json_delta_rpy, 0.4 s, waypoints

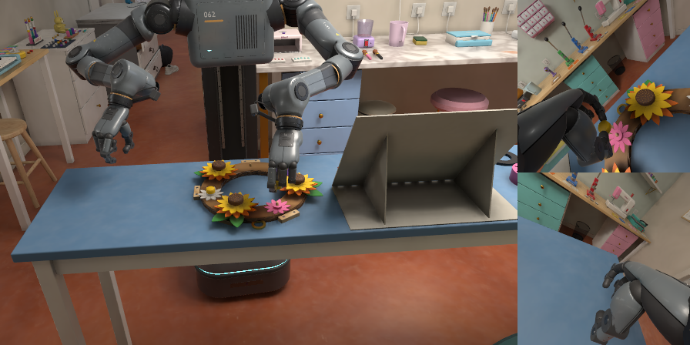R 488 -354 84, 1 0 -100, 82 -57 1, 26, tips 17 17 107, 27 76 109, 6 43 75, -13 40 67. L 702 38 76, -1 -1 -100, -96 29 0, 8, tips 17 -29 107, 25 -62 109, 6 -45 64, -14 -43 57. Base. Camera 1541 -133 603, -86 13 -49, 16 99 -2

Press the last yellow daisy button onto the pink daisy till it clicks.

{"right": {"position": {"x": -0.4, "y": 0.7, "z": 0.5}, "grip": 0.28, "thumb": {"thumb_x": 0.1, "thumb_y": 0.0, "thumb_z": 0.0}, "index": {"index_x": -0.4, "index_y": -0.2, "index_z": -0.1}, "middle": {"middle_x": 0.0, "middle_y": 0.0, "middle_z": 0.1}, "ring": {"ring_x": -0.1, "ring_y": 0.1, "ring_z": -0.5}}, "left": {"position": {"x": 1.3, "y": -1.0, "z": -18.5}, "rotation": {"roll": 0.2, "pitch": -0.5, "yaw": 3.3}, "grip": 0.00, "thumb": {"thumb_x": 1.8, "thumb_y": -5.5, "thumb_z": -2.5}, "index": {"index_x": -1.0, "index_y": 6.5, "index_z": -3.1}, "middle": {"middle_x": 0.0, "middle_y": 0.0, "middle_z": -0.1}, "ring": {"ring_x": 0.2, "ring_y": 0.8, "ring_z": 0.5}}}
